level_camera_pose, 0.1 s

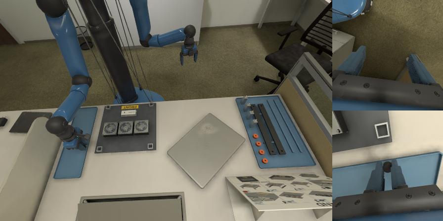R -480 779 322, 0 100 -1, 5 -1 -100, 19. L 117 776 952, 2 100 -1, 97 -2 26, 90. Base. Camera 1598, -5 83 56, 100 6 0
R380695331500600499505499400019 L529694488502600499597498526090 B500500500

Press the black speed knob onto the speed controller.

R387693340500600500505500400000
